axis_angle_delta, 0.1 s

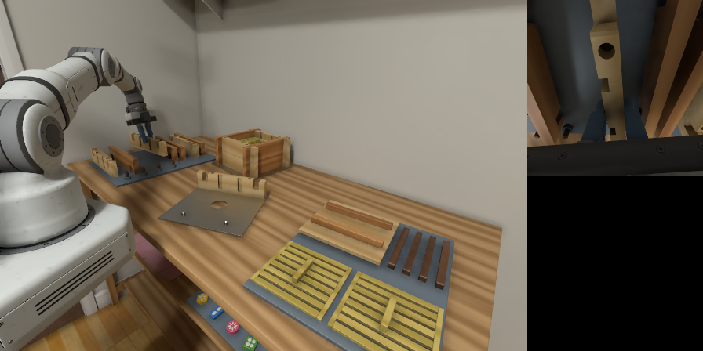R 685 333 95, -7 -28 -96, 97 -25 0, 19. Base. Camera -182 -508 413, 87 31 -39, 35 -94 2

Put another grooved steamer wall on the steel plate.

position: -2.0 -3.0 3.2; rotation: 0.00 0.00 1.00 6.5; gripper: 0.0
base: 0.0 0.0 0.0
